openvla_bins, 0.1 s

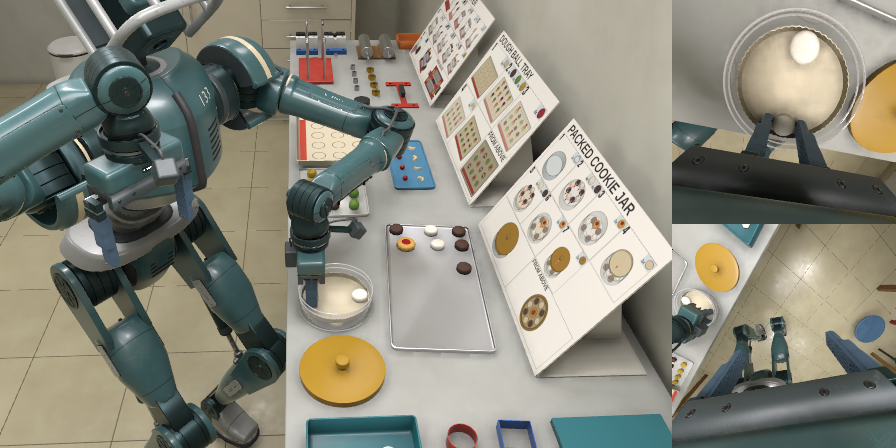R -240 10 796, -1 80 60, -60 48 -64, 110. L -45 128 1138, -1 79 61, 5 61 -79, 33. Base. Camera 821, 1 -80 -60

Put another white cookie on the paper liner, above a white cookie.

128 128 128 128 128 128 255 128 122 123 128 127 127 76 128 128 128
